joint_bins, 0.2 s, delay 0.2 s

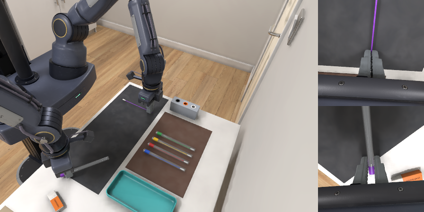R joints 11 33 11 121 -49 35 -14, 381 -212 18, 0 0 -100, 82 -57 0, 11. L joints 3 44 11 103 -42 44 -142, 467 158 16, 0 0 -100, 1 100 0, 1. Torso joints 493. Camera 753 -396 651, -29 65 -70, 88 46 6

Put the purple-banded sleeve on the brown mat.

132 131 141 105 170 153 131 0 126 118 129 127 152 138 159 0 128
